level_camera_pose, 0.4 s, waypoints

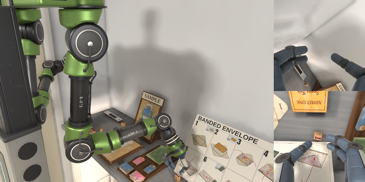R 178 664 756, 10 99 7, -74 3 68, 33, tips 0 -26 146, 12 24 147, -12 24 147. L -339 349 1357, 54 35 77, 69 -70 -16, 48, tips 0 33 129, 12 -32 131, -12 -32 131. Base. Camera 727, 0 36 93, 100 0 0
R545666439510599507426503568033t500500500i500500500m500500500 L415587589554535577569430484048t500500500i500500500m500500500 B500500500

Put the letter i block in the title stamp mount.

R546668438511599506427504568033 Li500501500m500501500
